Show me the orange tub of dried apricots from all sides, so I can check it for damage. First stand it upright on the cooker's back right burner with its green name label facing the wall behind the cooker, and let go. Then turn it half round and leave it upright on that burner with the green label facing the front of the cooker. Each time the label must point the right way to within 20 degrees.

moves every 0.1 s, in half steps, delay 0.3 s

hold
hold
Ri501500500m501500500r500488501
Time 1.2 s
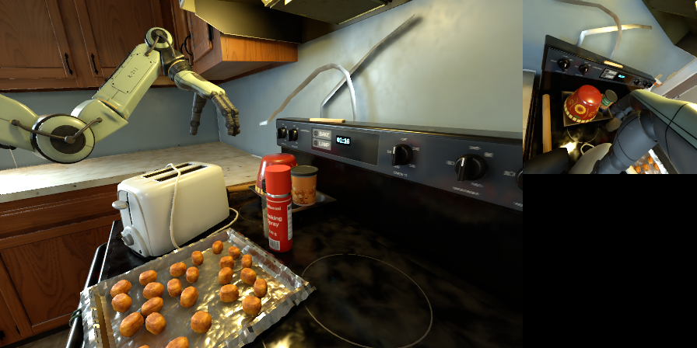C518 R464520424500600500594500467115t519487648i527625649m505626650r484626645e393515374

Ri502500500m502500500r500451492
Ri503500500m502500500r502431465
Rm502500500r503444438
Rr504476447
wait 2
Ri500499500
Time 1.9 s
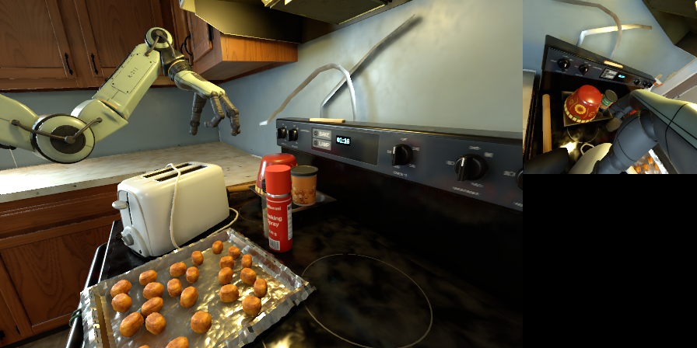C518 R464520424500600500594500467115t519487647i530625649m507626650r486553607e393515374

R506500496499496497500t500504501i500494501m500496500
R516502493500488496500t500507501i500493501m500493500
R529504488498478493500t500508501i500494500m500490500
R542508482497470490500t500506500i500496500m500495500
R556510477499460487500t500505500i500497500m500496500
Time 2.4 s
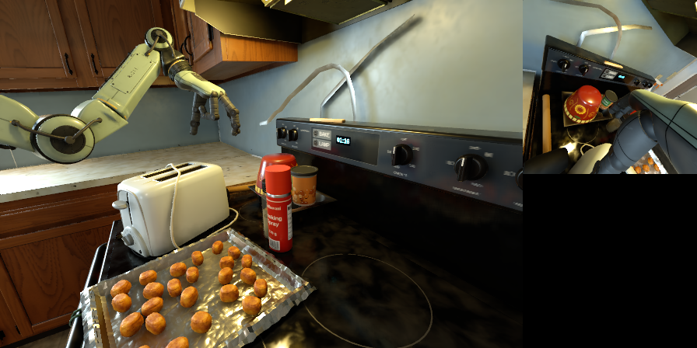C518 R464520424501600500595499468115t520488648i530622650m508625650r487549580e393515374

R567514473499452487500t500504501r500500499
R572514470501446487500t500501500m500499500
R575516469504444491500t500503500m500499500
R577518468505446493500t500508500i500497500m500496500r500500498
R580518467504446495500t500499500i500499500m500499500r499500500
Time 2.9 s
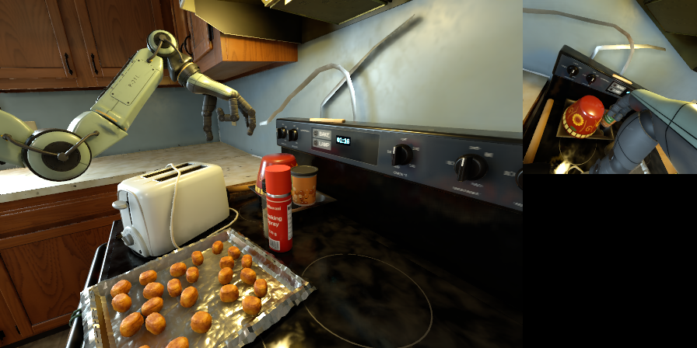C518 R477523419510599499599490500097t520499649i530614650m508615650r487549580e396523365

R580522467503444499500r500500501
R579522469502446501500
R576520470501448503500
R571518472499450502500
R562516475499456502500
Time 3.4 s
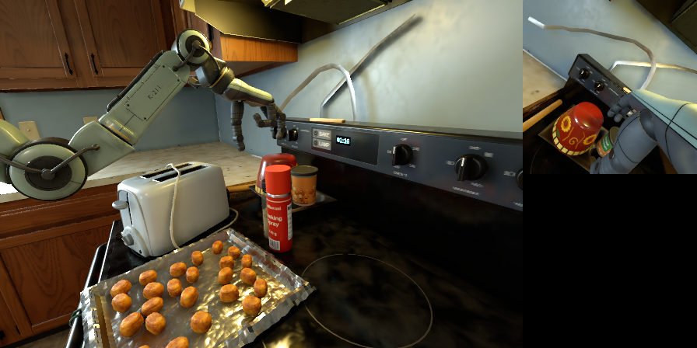C518 R499528410513599507585485550094t520500649i530613650m508613650r486549579e408524348

R551512479502464501500
R541510484502472501500
R531508487500478500500
R521504491500486500500
R513502494500492500500
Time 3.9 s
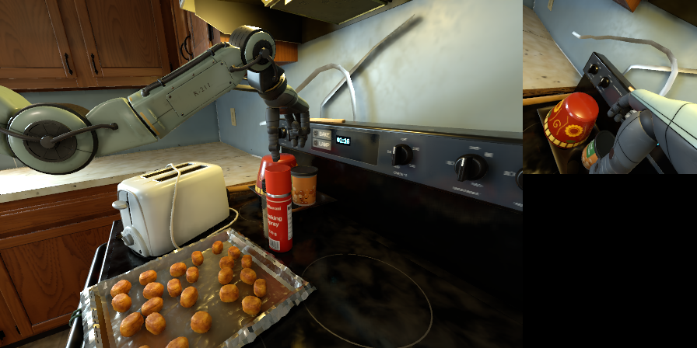C518 R516533404507599510556488582095t520499649i530613650m508613650r487549580e425509339

hold
hold
hold
hold
R506506502
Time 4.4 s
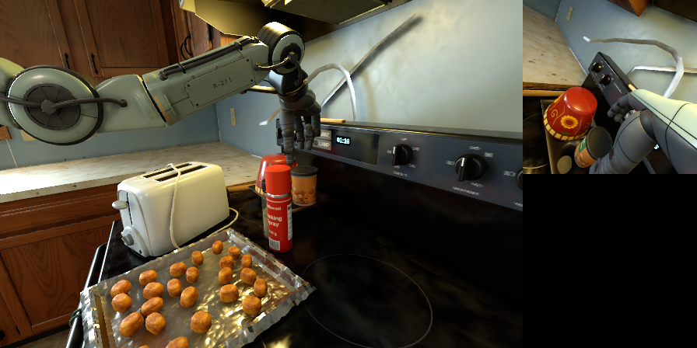C518 R522534401506599510545488588095t520499649i530613650m508613650r487549580e430500338

R512516507
R518530509
R518542509
R511550504
R504552501
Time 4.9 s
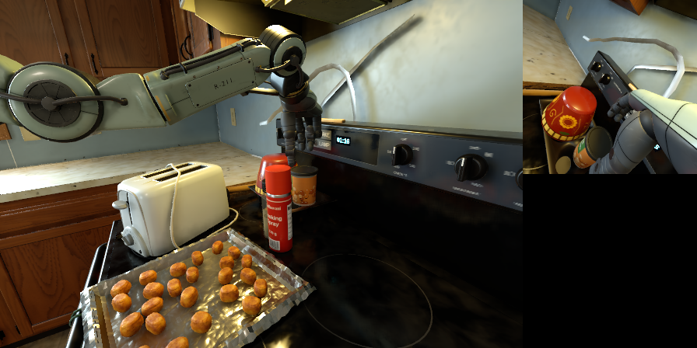C518 R523536402506599511545488588095t520499649i530613650m508613650r487549580e431498338

R500546500
R500536500i500499500m500498500
R500528500t500504500i500496500m500495500
R500516500t500507500i500492500m500492500
R500506500t500510500i500490500m500490500
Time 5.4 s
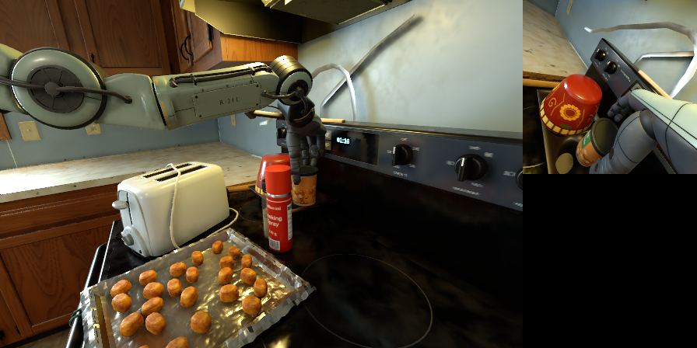C518 R525549403505599510545488588095t520499649i530613650m508613650r487549580e432495339

Rt500510500i500490500m500489500
Rt500510500i500490500m500489500
Rt500509500i500496500m500495500
Rt500502500i501500500m500496500
Ri500498500m500498500
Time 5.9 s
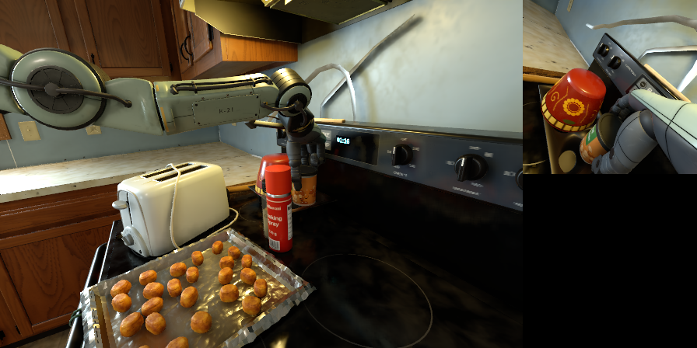C518 R525553403506599511545488588073t520509649i530602650m508601650r487549580e432495339

Rt500506499i500495499m500495499r500500497
Rt500513498i499492499m500493498r500500496
Rt500514499
R501498498t501516499i500492500m500491499r500500497
R501490498r500500497
